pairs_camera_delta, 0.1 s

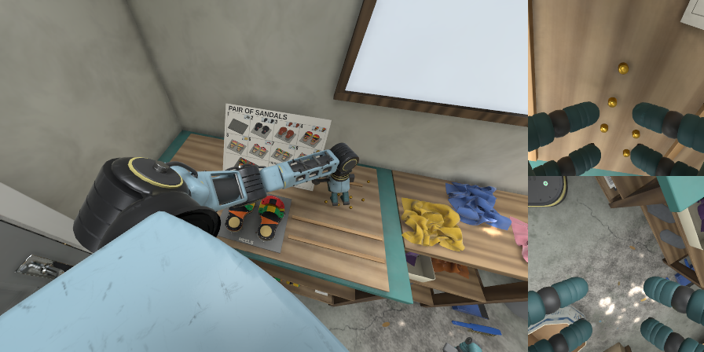R 426 437 425, 13 49 86, 71 -65 26, 38, tips 19 -27 111, 19 27 111, -19 27 111, -19 -26 111. L 279 76 735, 20 59 78, 1 -80 60, 21, tips 19 19 109, 19 -19 109, -19 -19 109, -19 19 109. Base. Head 46 53. Camera 1564, 0 -60 -80

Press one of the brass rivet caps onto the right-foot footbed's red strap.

R: position x=+0 y=+0 z=+0 rotation rx=+0.0 ry=+0.0 rz=+0.0 thumb thumb_x=+0 thumb_y=+1 thumb_z=+0 index index_x=+0 index_y=+1 index_z=+1 middle middle_x=+0 middle_y=+0 middle_z=+0 ring ring_x=+0 ring_y=+0 ring_z=+0 | L: position x=+1 y=+8 z=+15 rotation rx=+0.1 ry=+0.1 rz=-0.6 grip=-1 thumb thumb_x=+0 thumb_y=+0 thumb_z=+0 index index_x=+0 index_y=+0 index_z=-1 middle middle_x=+0 middle_y=+0 middle_z=+0 ring ring_x=+0 ring_y=+0 ring_z=+0 | base forward=+0 left=+0 turn_left=+0.0
